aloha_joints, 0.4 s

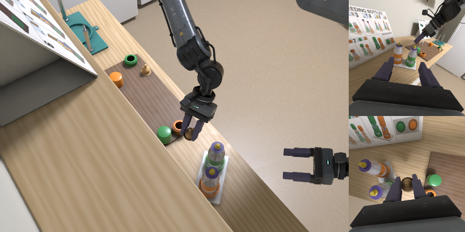R joints 21 61 -58 120 -35 -57 -74, 418 -260 151, 52 -1 -86, -3 -100 0, 30. L joints 30 53 -87 104 8 17 -142, 379 44 181, 33 -92 -21, -94 -34 0, 66. Torso joints 678. Base. Camera 977 -1 1197, -47 -27 -84, -50 86 1
[0.527, 0.921, -1.510, 1.822, 0.137, 0.298, -2.472, 0.70, 0.371, 1.061, -1.009, 2.102, -0.605, -0.989, -1.300, 0.32, 0.678, 0.000, 0.000, 0.000]

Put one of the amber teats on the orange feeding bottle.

[0.526, 0.920, -1.511, 1.820, 0.137, 0.299, -2.473, 0.70, 0.512, 0.870, -1.017, 2.080, -0.827, -1.004, -1.320, 0.28, 0.679, 0.000, 0.000, 0.000]
